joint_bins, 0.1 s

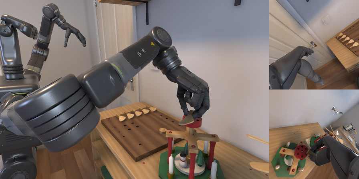R joints 143 69 -117 94 70 -100 76, 466 -505 242, 1 0 -100, 49 -87 0, 7, tips 15 33 124, 24 55 126, 6 56 126, -10 43 56, -22 42 51. L joints 152 57 -81 95 105 -115 42, 329 304 452, 0 0 -100, -100 0 0, 96, tips 15 12 123, 21 -106 124, 4 -106 125, -13 -107 122, -28 -104 102. Torso joints 249. Base. Camera 113 -785 437, 49 83 -27, 86 -52 -4

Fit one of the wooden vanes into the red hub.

127 129 128 129 127 128 129 0 128 128 128 128 128 128 128 128 128 128 128 128 128 128 128 128 128 128 128 128 128 128 255 128 128 128 128 128 128 128 128 128 128 128 128 128 128 128 128 128 128 128
